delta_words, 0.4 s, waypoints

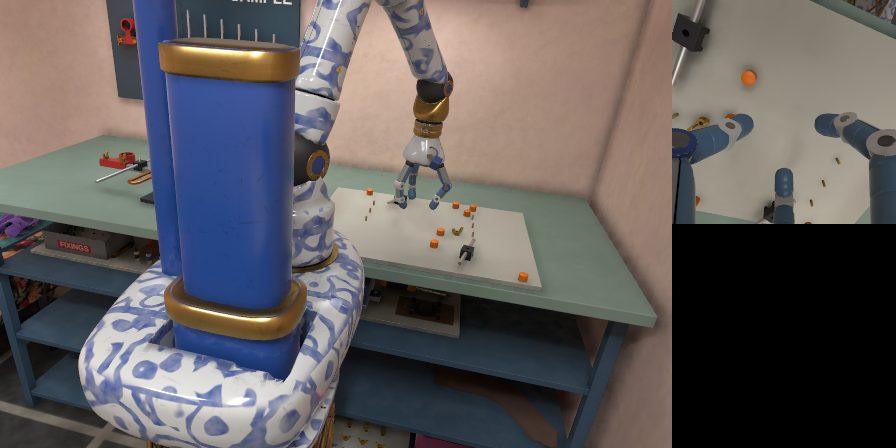R 204 392 1016, -3 100 0, -91 -2 42, 60, tips 0 -38 146, 33 19 146, -33 19 147. Base. Camera 500, 2 41 91, 100 -6 0

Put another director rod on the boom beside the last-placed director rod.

R right 109 down 35 near 82 cw 3 tipright 1t500500500i500499500m500500500 B500500500
